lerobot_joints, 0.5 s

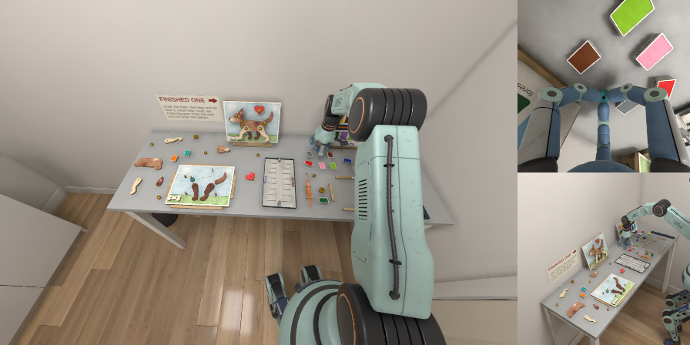R joints 20 47 70 4 53 -117, 563 -213 20, 0 0 -100, -8 100 0, 14, tips 0 -15 133, 13 7 133, -13 7 133. Torso joints 228. Base. Camera 46 195 665, 57 -12 -81, -21 -98 0
{"j1.pos": 19.9, "j2.pos": 47.2, "j3.pos": 70.0, "j4.pos": 4.2, "j5.pos": 53.5, "j6.pos": -117.0, "grip.pos": 10, "thumb_x.pos": 0.0, "thumb_y.pos": -15.3, "thumb_z.pos": 132.6, "index_x.pos": 12.8, "index_y.pos": 7.0, "index_z.pos": 132.7, "middle_x.pos": -12.7, "middle_y.pos": 7.0, "middle_z.pos": 132.8, "t1.pos": 227.9, "forward.pos": 0.0, "left.pos": 0.0, "turn_left.pos": 0.0}

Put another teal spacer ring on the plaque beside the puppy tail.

{"j1.pos": 14.9, "j2.pos": 39.9, "j3.pos": 74.9, "j4.pos": 3.1, "j5.pos": 56.0, "j6.pos": -111.8, "grip.pos": 0, "thumb_x.pos": 0.0, "thumb_y.pos": -13.3, "thumb_z.pos": 132.2, "index_x.pos": 9.8, "index_y.pos": 5.0, "index_z.pos": 130.4, "middle_x.pos": -9.1, "middle_y.pos": 5.4, "middle_z.pos": 130.5, "t1.pos": 228.0, "forward.pos": 0.0, "left.pos": 0.0, "turn_left.pos": 0.0}
